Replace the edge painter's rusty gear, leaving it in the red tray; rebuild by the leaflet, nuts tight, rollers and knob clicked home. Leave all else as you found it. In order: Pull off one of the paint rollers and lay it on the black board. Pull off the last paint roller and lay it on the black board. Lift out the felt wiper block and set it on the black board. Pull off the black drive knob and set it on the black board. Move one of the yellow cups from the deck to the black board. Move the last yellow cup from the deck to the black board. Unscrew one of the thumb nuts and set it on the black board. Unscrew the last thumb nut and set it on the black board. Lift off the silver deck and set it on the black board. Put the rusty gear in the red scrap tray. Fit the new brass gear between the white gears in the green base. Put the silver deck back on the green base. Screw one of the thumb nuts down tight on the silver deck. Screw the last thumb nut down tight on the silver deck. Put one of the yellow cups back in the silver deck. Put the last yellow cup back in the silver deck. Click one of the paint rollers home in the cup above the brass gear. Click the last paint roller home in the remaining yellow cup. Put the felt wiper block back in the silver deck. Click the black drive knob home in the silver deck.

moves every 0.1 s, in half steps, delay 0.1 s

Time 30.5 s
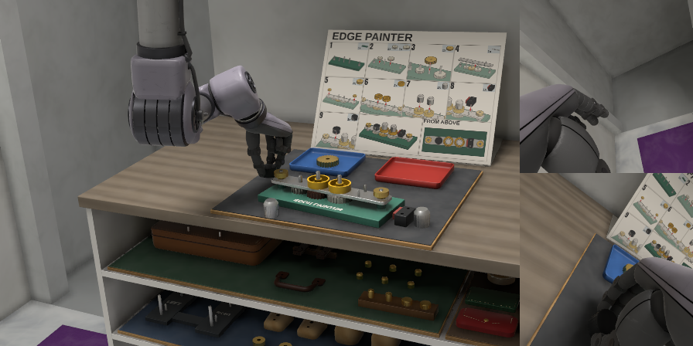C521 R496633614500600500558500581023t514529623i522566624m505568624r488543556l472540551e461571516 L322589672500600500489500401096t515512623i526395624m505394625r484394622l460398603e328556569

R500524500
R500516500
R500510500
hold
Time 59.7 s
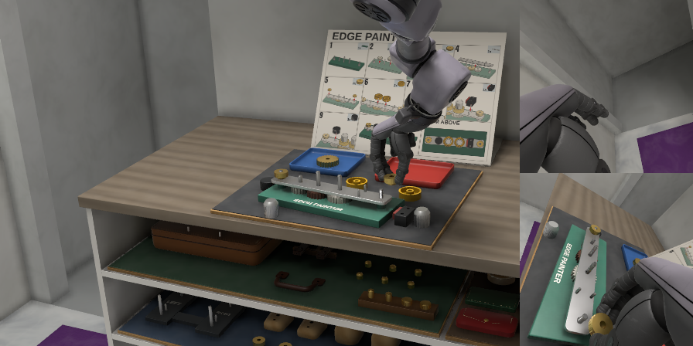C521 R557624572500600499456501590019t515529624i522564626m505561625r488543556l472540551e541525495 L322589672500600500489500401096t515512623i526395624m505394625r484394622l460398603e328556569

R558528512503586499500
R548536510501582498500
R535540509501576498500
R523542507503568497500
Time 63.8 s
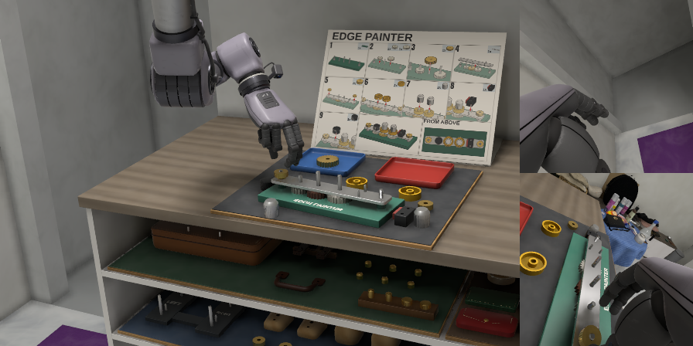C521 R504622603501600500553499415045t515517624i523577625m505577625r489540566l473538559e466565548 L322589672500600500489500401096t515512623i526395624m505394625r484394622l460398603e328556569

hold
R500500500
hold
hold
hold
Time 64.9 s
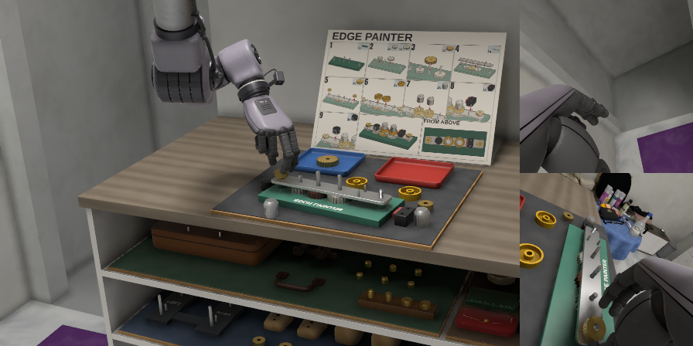C521 R503627604500600500550500413037t515521624i523574625m505572625r489540566l473538559e466564550 L322589672500600500489500401096t515512623i526395624m505394625r484394622l460398603e328556569

R500520500t500503500i500496500m500496500
R500512500t500503500i500496500m500496500
Rt500503500i500496500m500495500
Rt500504500i500496500m500496500
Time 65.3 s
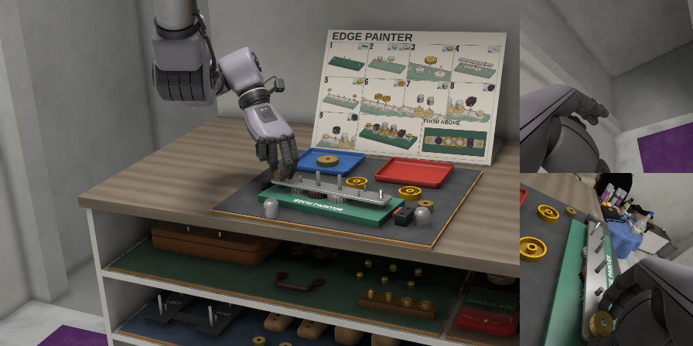C521 R503630604500600500550500413028t515525624i522569625m505567625r489540566l473538559e466564551 L322589672500600500489500401096t515512623i526395624m505394625r484394622l460398603e328556569

Rt500504500i500497500m500495500
Rt500504500i500496500m500495500
Rt500504500i500501500m500501500
Rt500501500i500501500m500499500
Rt501509498i500495499m500494498r500500499l500500499
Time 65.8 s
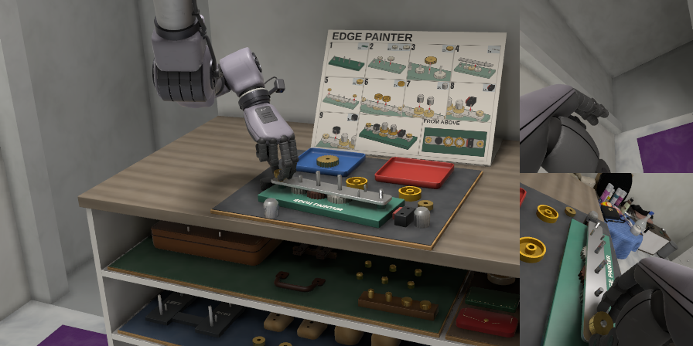C521 R504630604500600500550500413023t515528625i522567625m505565626r489540566l473538559e466564551 L322589672500600500489500401096t515512623i526395624m505394625r484394622l460398603e328556569

Rt502518494i499489497m500489495r500500497l500500497
R502500501t502524491i499487496m500487494
R502500501500496500500r500500497l500500498
R502498501500472500500i499487496m500488495r500500497l500500498
R502498501500442500500r500500497l500500498
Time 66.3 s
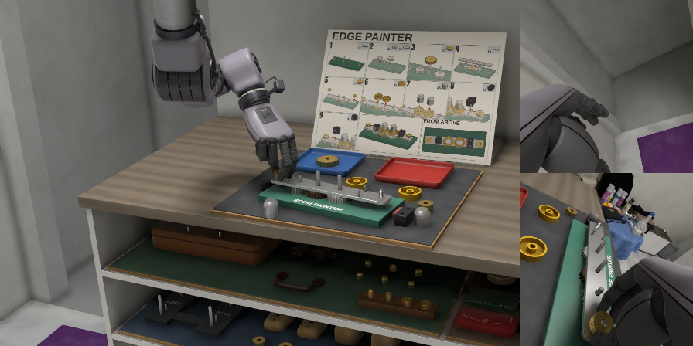C521 R503630604500600500552500415018t515531624i522566625m505563625r489540562l473538556e466564551 L322589672500600500489500401096t515512623i526395624m505394625r484394622l460398603e328556569

R500500500502416501500r500500497l500500498
R500500500502402501500
R500498500503400499500r500501497l500501498
R500498500501398498500
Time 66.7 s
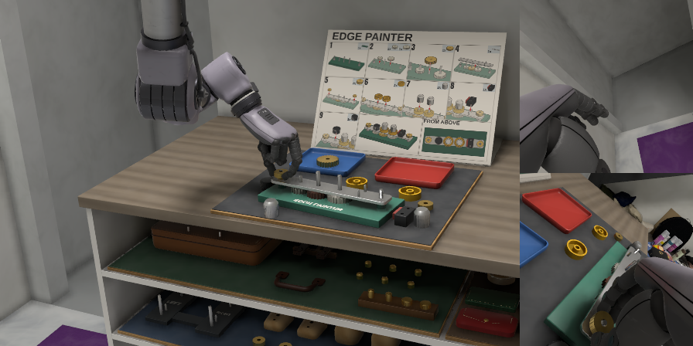C521 R503630603500600500594500467018t514531624i522565625m505563625r488541558l473538554e459569534 L322589672500600500489500401096t515512623i526395624m505394625r484394622l460398603e328556569

R500498500501394498500
R501498503502396501500r500501499l500501498
R499498502502396501500
R499498502502398501500t503518494i499490497m500491496
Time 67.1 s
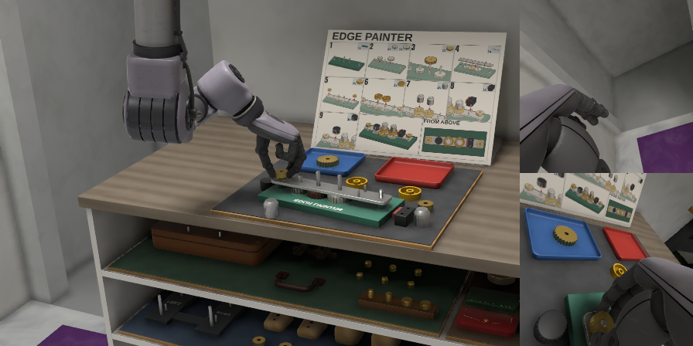C521 R504630603500600499595500532018t514530624i522565625m505562625r488542557l472539552e459571519 L322589672500600500489500401096t515512623i526395624m505394625r484394622l460398603e328556570

R499498502502410501500t501506498i500497499m500497499l500500501
R499498502502428501500t501500500i500501500m500501500r500499501
R499498502502456501500t500499500l500499501
R502498501502482501500i500501500m500501500
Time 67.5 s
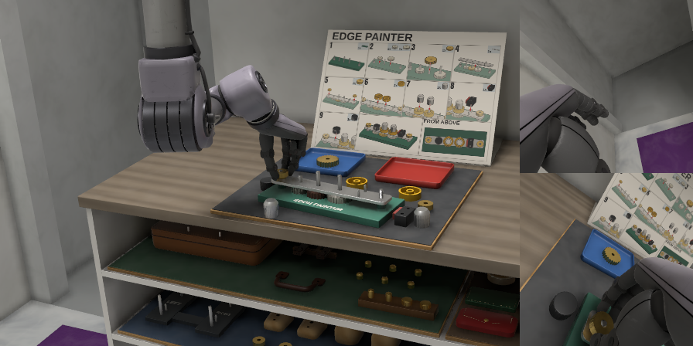C521 R504630603500600500559500580022t515528624i522567625m505564625r488541557l472539552e467571506 L323589672500600500489500401096t515512623i526395624m505394625r484394622l460398603e328556569

R518498498i500501500
R539500500t500499500i500503500m500503500
R547500516t500495500i501506501m500507500r500500502l500500502
R539498537t500496499i500505500m500507500r500499505l500499505
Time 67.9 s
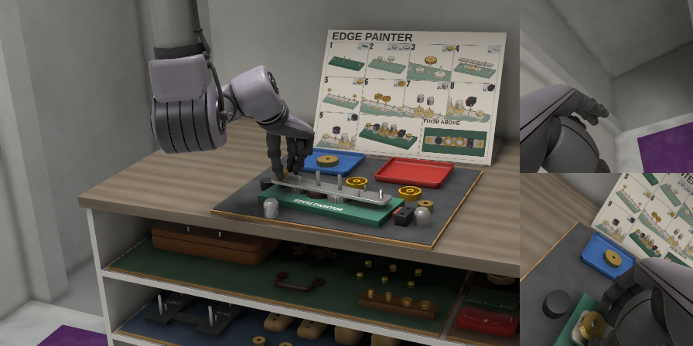C521 R508630603500600500558500581028t514525625i522569625m505566625r488541558l473539552e472571505 L322589672500600500489500401096t515512623i526395624m505394625r484394622l460398603e328556569

R512498547t501496499r500499506
R486500546t501498500i500500499r500499505l500499504
R467502530t503500500i500499500r500500503l500500503
R454502512t507500501r500500502
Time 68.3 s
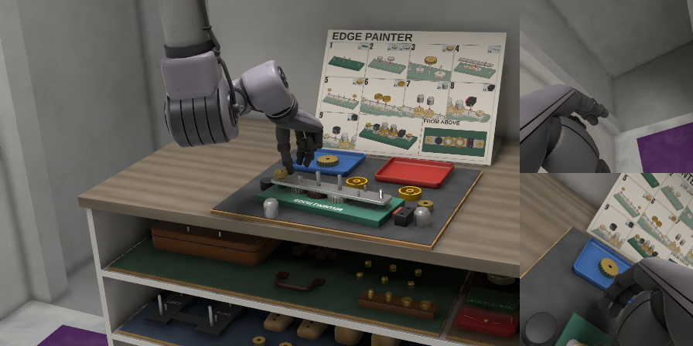C521 R511629612501600500558500582036t510522623i523572625m505572625r489540564l473537558e475571513 L323589672500600500489500401096t515512623i526395624m505394625r484394622l460398603e328556569

R456502487t507496501
R468506466r500500501
R491504458t501492501
R508504456t499492501
